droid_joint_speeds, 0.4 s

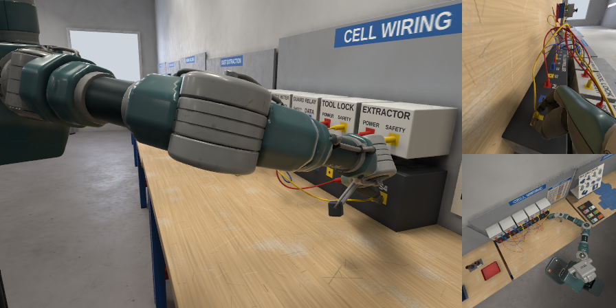R joints 75 75 -91 74 146 -27 -129, 644 -459 68, 74 -25 -62, 33 94 1, 0, tips 16 37 123, 16 59 125, 7 45 62, -10 43 56, -22 41 51. Torso joints 617. Base. Camera -30 -745 339, 62 74 -25, 77 -64 1

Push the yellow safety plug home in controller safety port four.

[-0.01, 0.05, -0.01, 0.10, -0.03, 0.05, 0.03, 0.98, -0.005, -0.070, 0.031, -0.015, 0.073, 0.034, 0.000, 0.000, 0.000, 0.000, 0.000, 0.000, 0.000, 0.000, 0.000, 0.000, 0.001, 0.000, 0.003]
